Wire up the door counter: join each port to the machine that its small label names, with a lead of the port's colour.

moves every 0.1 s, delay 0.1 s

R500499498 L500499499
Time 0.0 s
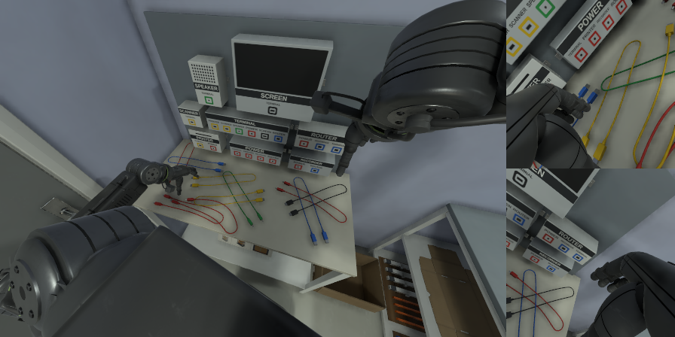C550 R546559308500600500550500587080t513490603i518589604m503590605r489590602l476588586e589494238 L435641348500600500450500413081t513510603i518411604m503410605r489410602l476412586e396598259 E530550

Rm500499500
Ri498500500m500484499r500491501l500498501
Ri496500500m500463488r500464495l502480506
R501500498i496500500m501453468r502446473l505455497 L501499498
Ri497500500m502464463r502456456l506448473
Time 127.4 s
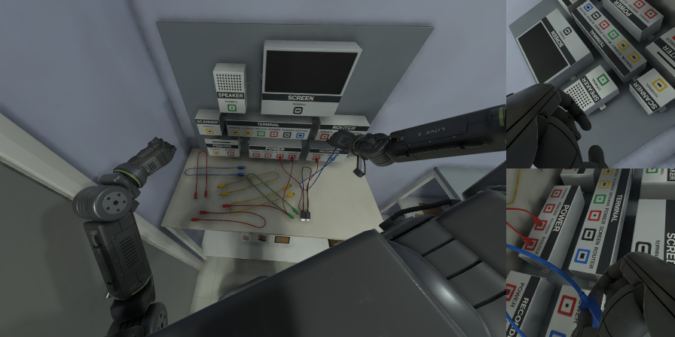C552 R581614367541568561417500556004t515526591i515550592m506537553r492536547l482535543e611526289 L433586335458517589409500458010t514477590i514444591m506464562r492467555l482467550e440626234 E478552

R500525499e500527501 L500526499e500525499
R499531499i501494497e502532502 L500531499e500527496
R499529499t500504498i501496498e501531501 L499530499e500526497
R499527498t500503499m500500501r500500501l500500501e501528501 L499527498e500526499
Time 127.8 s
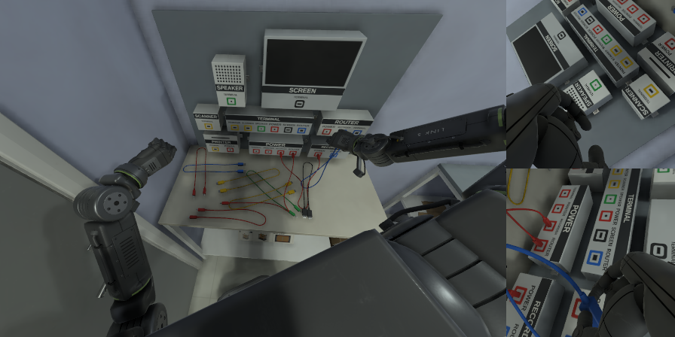C552 R581615367541568561417500556004t515526591i515550592m506537553r492536547l482535543e611526289 L433586335458517589409500458010t514477590i514444591m506464562r492467555l482467550e440626234 E478552

R500524498m500500502e500526500 L499525498e500526501
R499524498r500499502l500500502e500526500 L499525498e500526501
R499525498m500500502e500527500 L499526498e500526501
R499525499e500527500 L499526499e500526501
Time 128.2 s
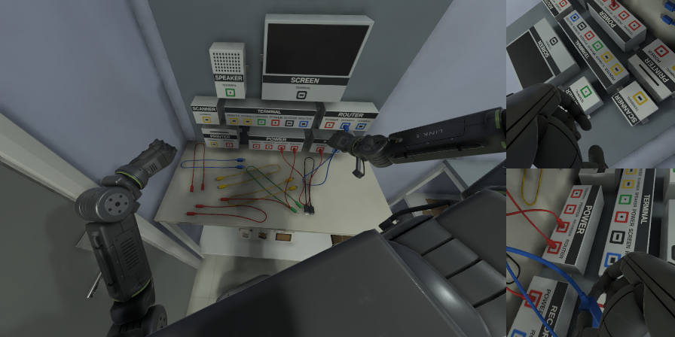C552 R581615367541568561417500556005t515526591i515550592m506537554r492536548l482535544e612527289 L433587335458517589409500458010t514477590i514444591m506464562r492467555l482467550e440626233 E478552

R500526499e500527500 L500526499e500526500
R500524499e500525500 L500524499e500525501
R500524498e500525500 L499524498e500525501
R499524498e500525500 L499524498e500525501
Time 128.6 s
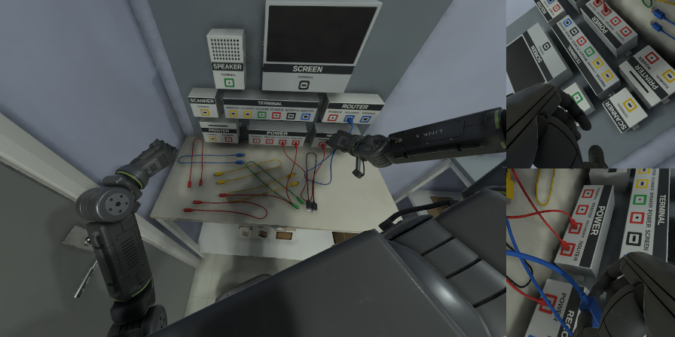C552 R581616367541568561417500556005t515526591i515550592m506537556r492535549l482535545e612527289 L433587335458517589409500458010t514477590i514444591m506464562r492467555l482467550e440626233 E478552

R499524498e500525500 L499524498e500525501
R499524499e500526500 L500525498e500525501
R500524499e500526500 L500525499e500526501
R500525499e500527500 L499526499e500526501
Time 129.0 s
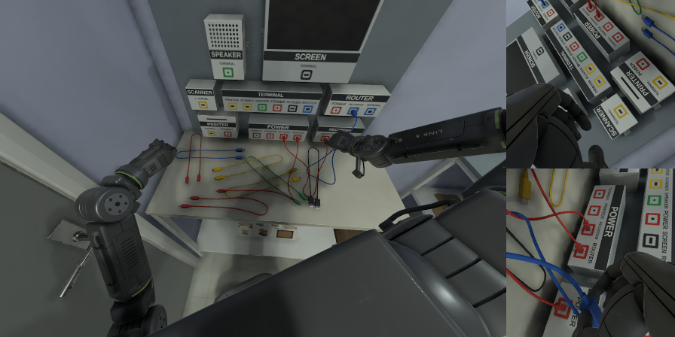C552 R581615367541568561417500556005t515526591i515550592m506537556r492535549l482535545e612527289 L433587335458517589409500458010t514477590i514444591m506464562r492467555l482467550e440626233 E478552

R500525498e500526500 L499525499e500526501
R499523498e499524500 L499523498e500525502
R499518498e498519499 L499518498e500524505
R499511499e498513499 L499512498e500517505
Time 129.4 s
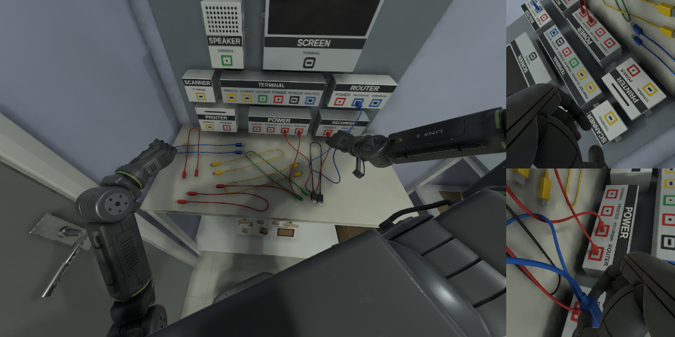C552 R581615367541568561417500556005t515526591i515550592m506537556r492535549l482535545e612527289 L433587335458517589409500458010t514477590i514444591m506464562r492467555l482467550e440626233 E478552

hold
hold
L500500499
hold
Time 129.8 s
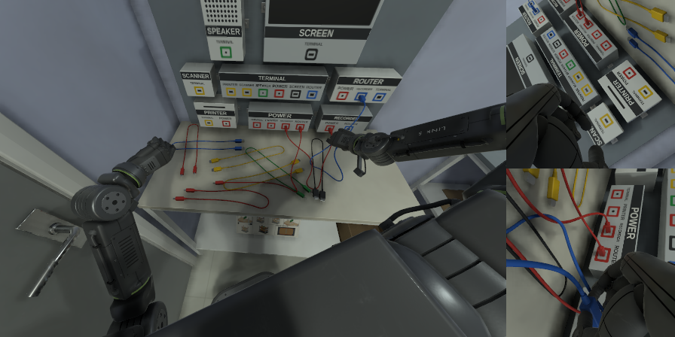C552 R581613367541568561417500556005t515526591i515550592m506537556r492535549l482535545e611525289 L433585335458517589409500458010t514477590i514444591m506464562r492467555l482467550e440626235 E478552

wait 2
R499498487
R498497474
R497495462
R496495457t500504498l501499500
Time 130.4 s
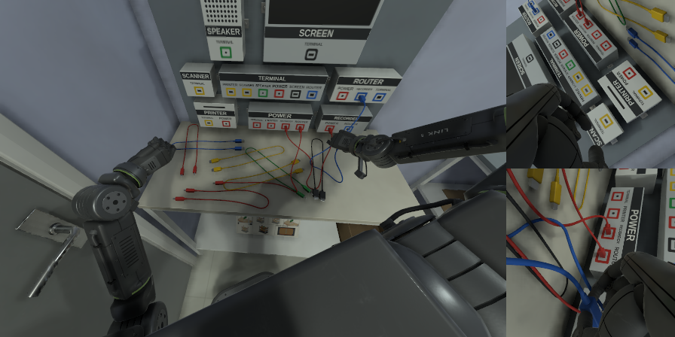C552 R581613363541568561417500556005t515526591i515550592m506537556r492535549l482535545e611524287 L433585335458517589409500458010t514477590i514444591m506464562r492467555l482467550e440626234 E478552

R497495461t500505498
R498496468t500506498i501495498m500500499r499500499l500500499
R499498481i501494497m500500498r499501498
R499499490t501507497i501493497
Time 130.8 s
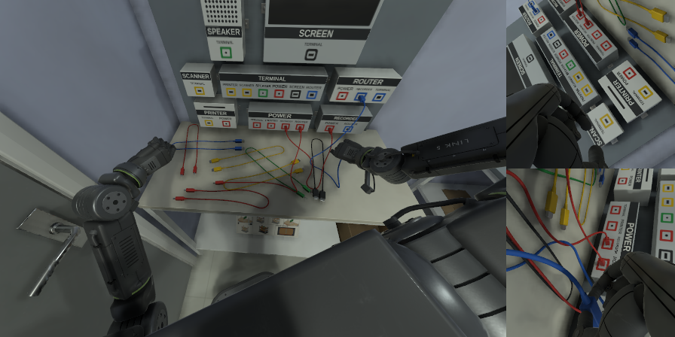C552 R580612350541568561417499556005t515526591i516550592m506537555r492535549l482534545e611519282 L433585335458517589409500458010t514477590i514444591m506464562r492467555l482467550e440626235 E478552

Rt500504498i500495498r500501499l500501499
Ri500496498l501500500
R500499499m500500501r500500501
Rt501504499m500500502r500499502l501499501
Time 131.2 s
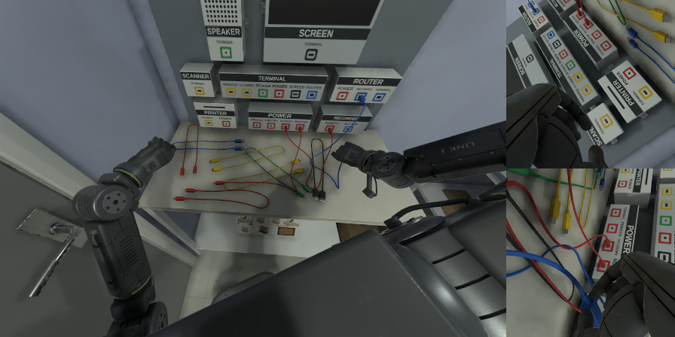C552 R580612348541568561417500556005t514526591i515550592m506537554r491536548l482535544e611518281 L433585335458517589409500458010t514477590i514444591m506464562r492467555l482467550e440626235 E478552

Re507507492
Re515517482
Re519524476
Re519527475
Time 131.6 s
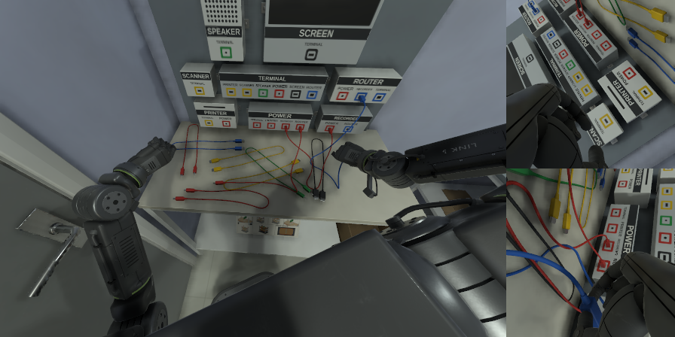C552 R580612348541568561417500556005t515526591i515550592m506537556r491535549l482534545e614520278 L433585335458517589409500458010t514477590i514444591m506464562r492467555l482467550e440626235 E478552

Re516527477
Re514527479
Re512526480
Re511526480
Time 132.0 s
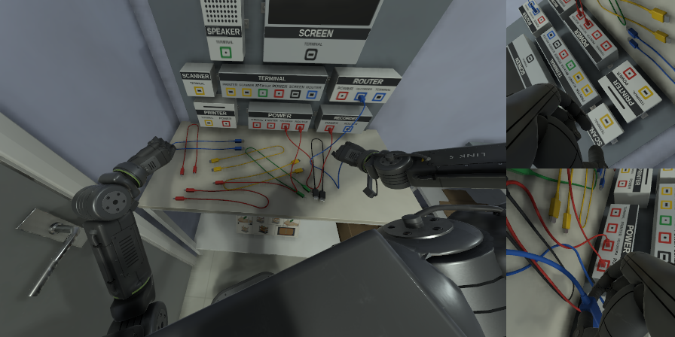C552 R580611348541568561417500556005t515526591i515550592m506537556r491535550l482534545e619529270 L433585335458517589409500458010t514477590i514444591m506464562r492467555l482467550e440626235 E478552

Re510526480
Re508526482
Re506526484
Re505527484
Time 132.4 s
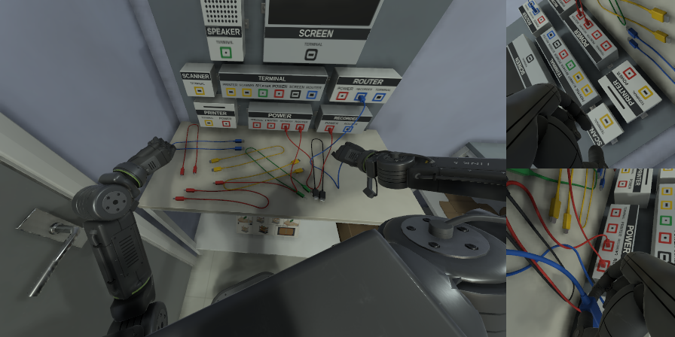C552 R580612348541568561417500556005t515526591i515550592m506537556r491535550l482534545e623538263 L433585335458517589409500458010t514477590i514444591m506464562r492467555l482467550e440626235 E478552

Re505528482
Re504530482
Re502531484 Le501500500
Re500534483
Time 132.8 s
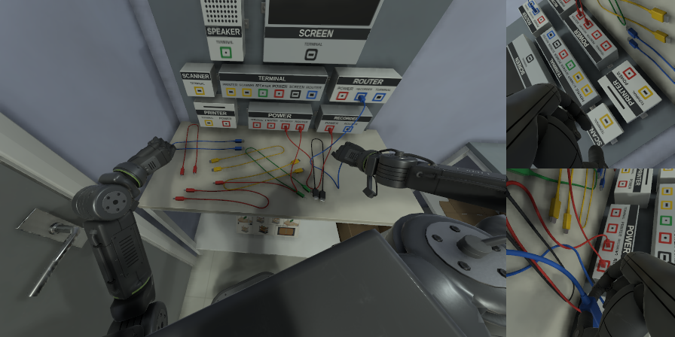C552 R580612348541568561417500556005t515526591i515550592m506537556r491535550l482534545e624548257 L433585335458517589409500458010t514477590i514444591m506464562r492467555l482467550e440626235 E478552

Re498536484
Re496537485
Re494540484
Re493535487
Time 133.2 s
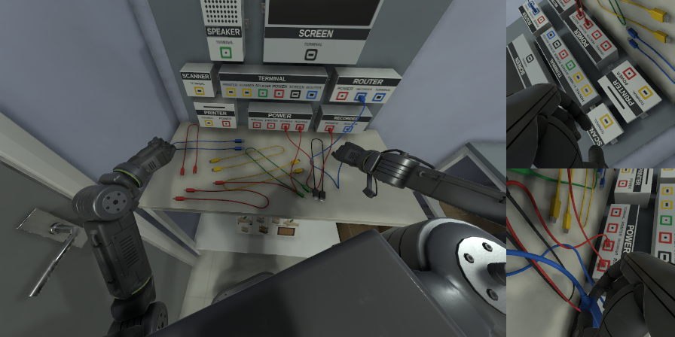C552 R580612348541568561417500556005t515526591i515550592m506537556r491535550l482534545e624560252 L433585335458517589409500458010t514477590i514444591m506464562r492467555l482467550e440626235 E478552

hold
hold
hold
hold
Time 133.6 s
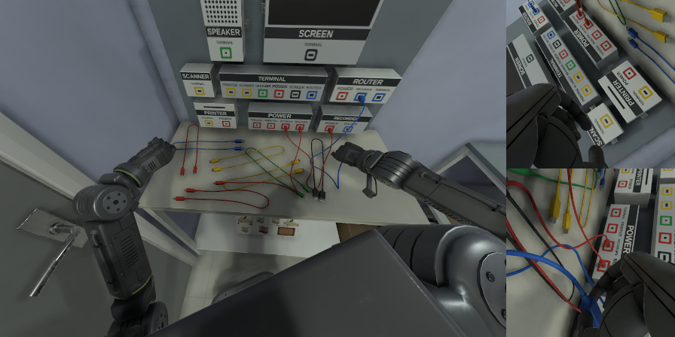C552 R580612348541568561417500556005t515526591i515550592m506537556r491535550l482534545e622569248 L433585335458517589409500458010t514477590i514444591m506464562r492467555l482467550e440626235 E478552

R510501511499495501500t500505498i501495498m500500501l500500501
R520502522498490501500t501509496i502491495
R524502526498489501500t501514493i502487492m500500499r500500499l500501500
R520502523499490501500t502515492i503486491m500500498r500501498l500501499e504469523
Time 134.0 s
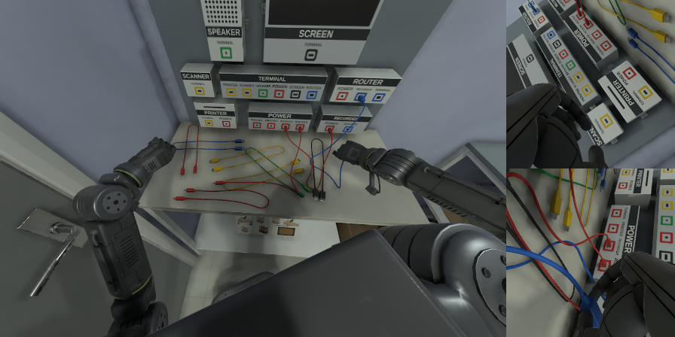C552 R583613352537569562414500552004t514526591i515550592m506537556r491535550l482534545e624565251 L433585336458517589409500458010t514477590i514444591m506464562r492467555l482467550e440626235 E478552

R516501518499492501500t502518490i502484489l500501498
R514500516499493501500t502513493i499487492m500500498r500501498
R514501516499493501500e499473524 Le500500501
R517502518499493500500l500500499e498490520
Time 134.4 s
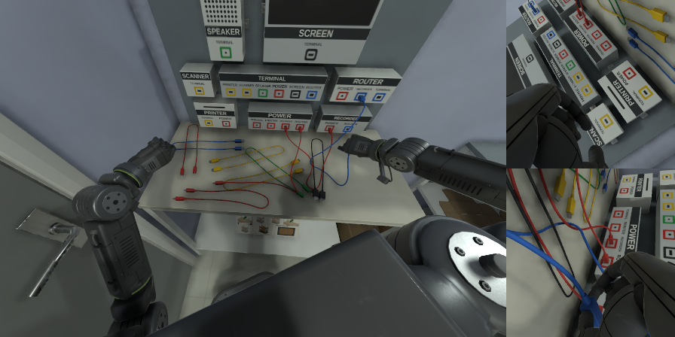C552 R589613359529571564409500542004t514527591i516550592m506537554r492536548l482535544e624553259 L433585335458517589409500458010t514477590i514444591m506464562r492467555l482467550e440626235 E478552

R522503524499492500500e497509519
R525503528499489501500e496523519
R524505533498486502500
R521510540498483503500t503516492i501485490
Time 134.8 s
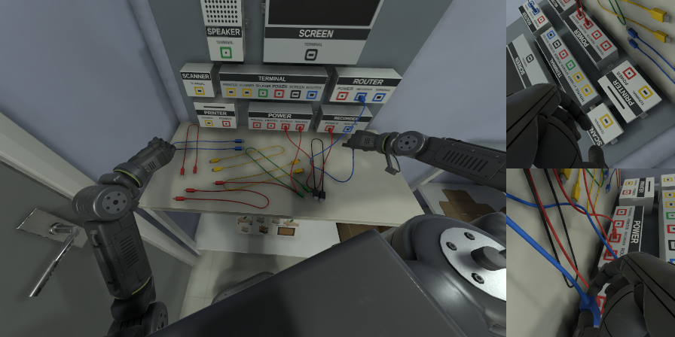C552 R597615367523573565406500533004t514527590i518549592m506537553r492536547l481535543e624553266 L433585335458517589409500458010t514477590i514444591m506464562r492467555l482467550e440626235 E478552

R518512545497482502500t503518490i501482487
R513507538499486500500t504521488i503480485
R507502525500492499500t504524485i505479483
R502502513501495499500t503526482i505477480e489496525
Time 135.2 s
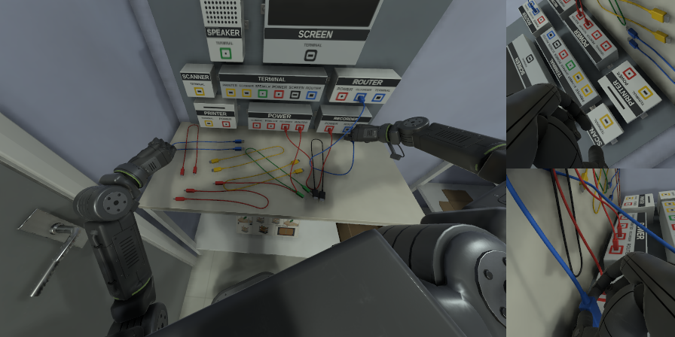C552 R602620382507576565401498513004t515527591i516549592m506537553r492536547l481535543e618556285 L432586335458517589409500458010t514477590i514444591m506464562r492467555l482467550e440626234 E478552

R500504508500497500500t502522486i505480485m500501499e491505518
R500507508499497501500t501517490i504484489m500501498r500501499l500501499e490511516
R500507508499497501500t501515492i503486491e490513514
R500504505t500514493i503487492e494510509
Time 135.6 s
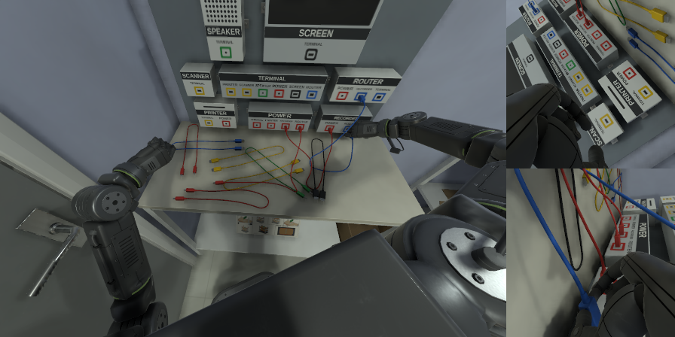C552 R603620387503576565400498507004t516527591i515549592m506538552r492536547l481535543e614556292 L433585335458517589409500458010t514477590i514444591m506464562r492467555l482467550e440626235 E478552

Rm500500501l501500500
Rt501516491i504485490l501499501
Rt501519488i504483487r500499501
R499499499t502521486i505481485
